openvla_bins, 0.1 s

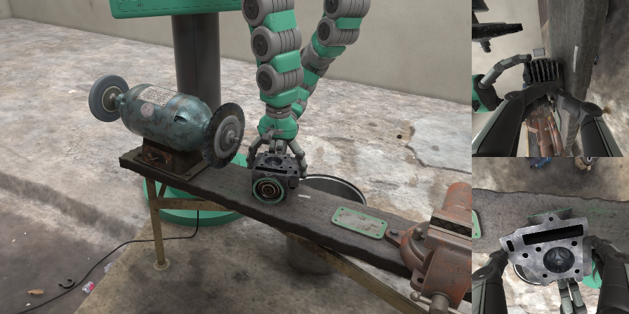R 102 24 989, 2 85 52, -91 -19 35, 121, tips 0 -71 146, 12 66 147, -12 70 146. L 114 1 1083, -25 71 -65, 25 70 67, 0, tips 0 9 146, 12 1 143, -12 -9 146. Camera 1059, 0 -85 -53

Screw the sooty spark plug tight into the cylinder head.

128 128 128 128 128 128 215 128 128 128 128 128 128 128 128 128 128 128 128 117 160 100 0 128 128 128 128 128 128 128 128 128
